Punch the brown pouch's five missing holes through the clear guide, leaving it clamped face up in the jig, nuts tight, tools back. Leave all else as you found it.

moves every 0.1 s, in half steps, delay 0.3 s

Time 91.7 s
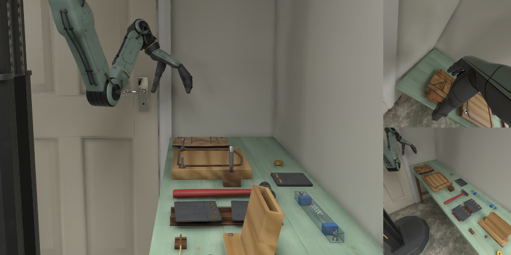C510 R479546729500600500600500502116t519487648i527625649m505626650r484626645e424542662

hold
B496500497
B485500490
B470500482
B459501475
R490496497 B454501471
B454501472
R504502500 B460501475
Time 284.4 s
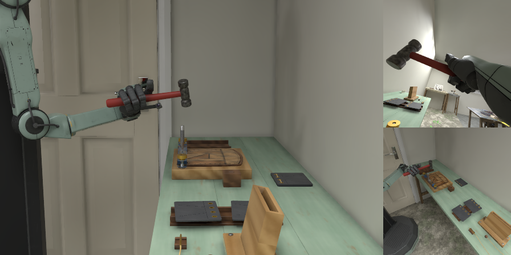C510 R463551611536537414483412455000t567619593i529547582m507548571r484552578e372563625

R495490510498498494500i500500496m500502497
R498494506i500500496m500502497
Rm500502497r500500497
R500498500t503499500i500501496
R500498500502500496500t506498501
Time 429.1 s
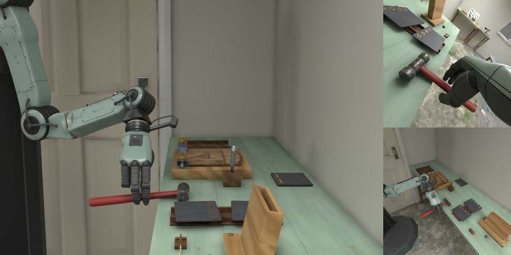C510 R468599551500600501499501400038t520528648i531585650m508585649r486548580e386561612

Rt500503500m500496500
Ri500496500m500496500
Rt499503500i500496500m500496500
Rt499503500i500496500m500496500
Rt500503500i500496500m500501500
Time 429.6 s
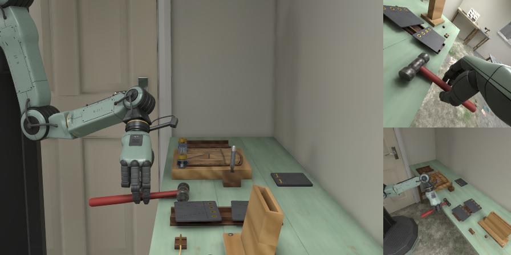C510 R468599551500600501499501400027t520533648i531578650m508578649r486548580e386561612

Rt500503500i500496500
Rt500502500i499500500m500499500
Rt501509498i499497499m500494499r500500497
Rt502516495i499493497m500491497
Rt502517495i499491497m500491497r500500496
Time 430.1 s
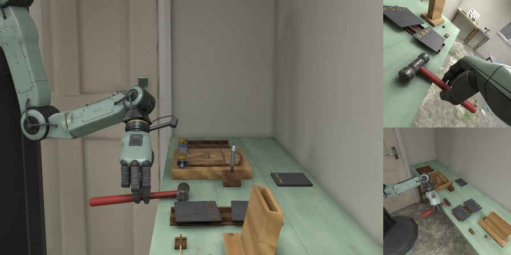C510 R468599551500600501499501400021t519535648i531574650m508577650r486548580e386561612

Rt502518495i499490497m499490497r500500496
hold
Rr500501497
Rr500501497
hold
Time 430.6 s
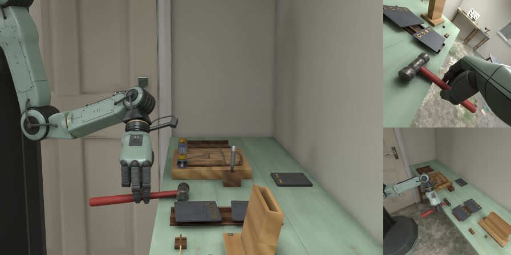C510 R468599551500600501499501400018t519537648i531573650m508574650r486549575e386561612

R502498500i498492497m500492496r500501497
R506494498
R512490499r500501497
R516486501
R526486502
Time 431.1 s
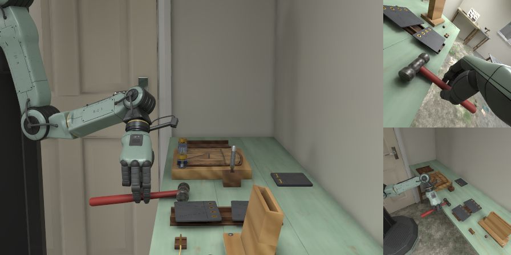C510 R468599551500600501499501400018t519537648i530573650m508573650r486550570e386561612

R544492501
R564494500498498498500
R580498501
R588498502500498500500
R592496502
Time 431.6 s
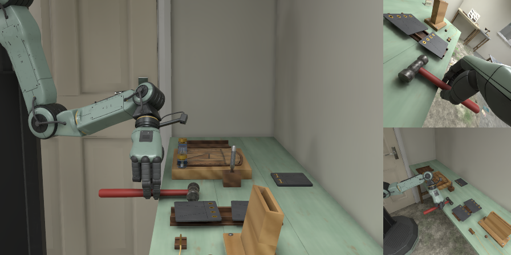C510 R476596551499600501499501400018t519537648i530573650m508573649r486551568e392559610

R592498500500498498500
R592498500
R588498502500498498500
R580498501
R568498502498498498500
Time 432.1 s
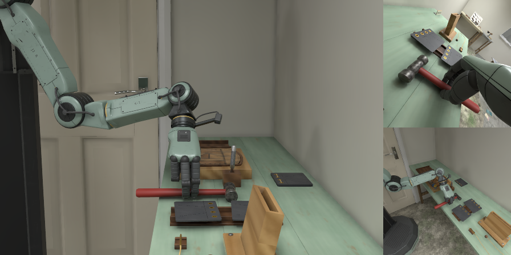C510 R501596551499600501500501400017t519537648i530573649m508574649r486551568e413550606

R550496501
R532498500500498498500
R518498501
R510498501
R508498501
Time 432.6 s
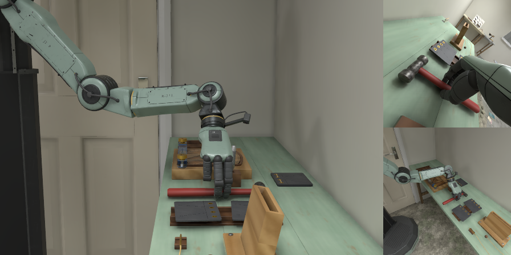C510 R520596552499600500502500400017t519537648i530573649m508574649r486551568e431537603

R506500498t501511497i500495498m500495498r500501500
Rt500502500i500499500m500499500r500501500
Rt500499500i500501500m500501500r500499500
R500498500r500499500
Rt500500499i500501500m500501500
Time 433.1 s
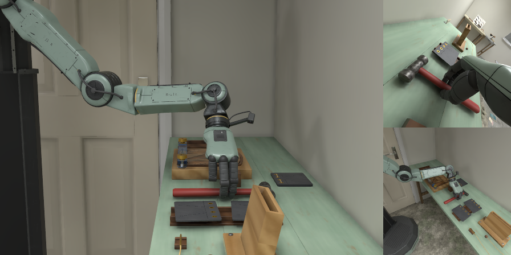C510 R522596552499600500502500400018t519537648i531574649m509574649r486551568e434534603

Rt500499500i500501500
Rt500496500i500504500m500504500
Rt500492500i500508500m500508500r500499505
Rt500491500i500510500m500510500r500499506
Rt501494500r500499507
Rr500499506
Rr500499505
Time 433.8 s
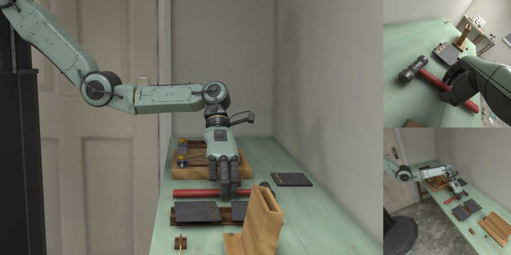C510 R522596552500600500502500400033t519529648i530581650m509581650r486550571e434534603

hold
Rr500500502
hold
hold
R500484500t500497500i500504500m500504500
R500466500t500494500i500507500m500507500
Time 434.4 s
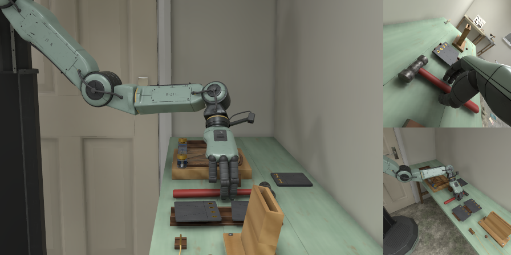C510 R522596552500600500502500400042t520525648i530586650m509586650r486548579e434534603

R496444500500498500500t500492500i500509500m500508500
R492430499500496500500t500499500i500501500m500501500
R484428499500490500500t500498500i500501500m500501500
R472436500500484500500t500496500i500504500m500504500
R462446500500478502500t500492500i500508500m500509500
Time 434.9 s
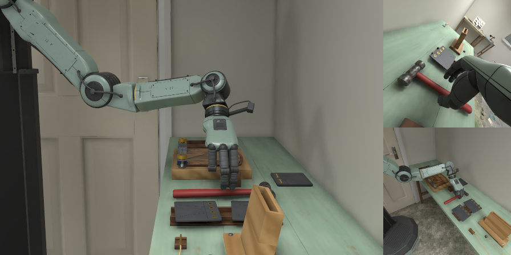C510 R522589552500600500503500400054t520520648i531593650m509593650r486548580e433535603

R456452499500474502500t500490500i500510500m500510500
R452454499500472500500t500491500i500508500m500508500
R450454499502470500500
R452458499502470502500
R456464499500474502500
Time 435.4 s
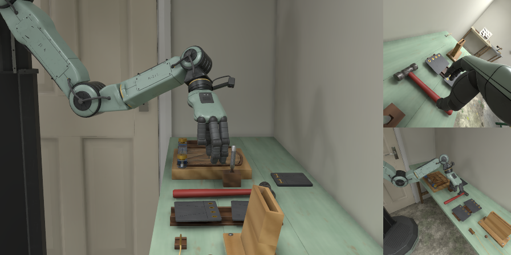C510 R512570552500600500523500403073t519511649i531602650m509602650r486548580e425542603

R468474500500482500500
R482482499500488500500
R488490499502492502500
R492494499502496502500
R496496500
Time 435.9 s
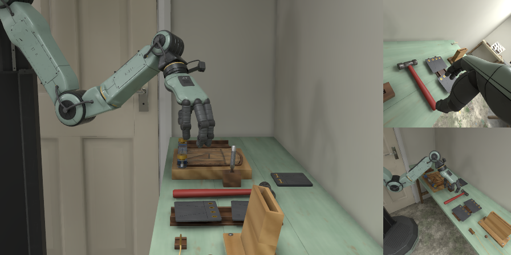C510 R501560552501600500545499411080t519507648i531605650m509605650r486548580e415548602

hold
hold
hold
hold
hold
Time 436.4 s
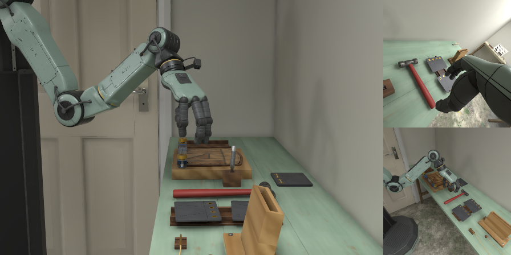C510 R500559552500600500547501412080t519507648i531605650m509605650r486548580e414549601

hold
hold
hold
hold
hold
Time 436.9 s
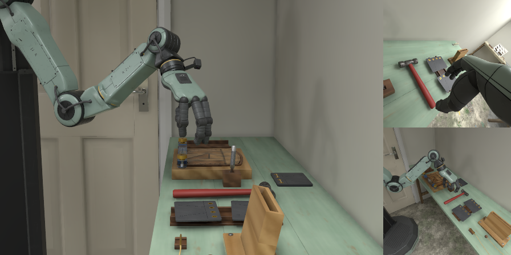C510 R500559552500600501547501412080t519507648i531605650m509605650r486548580e414549601

done
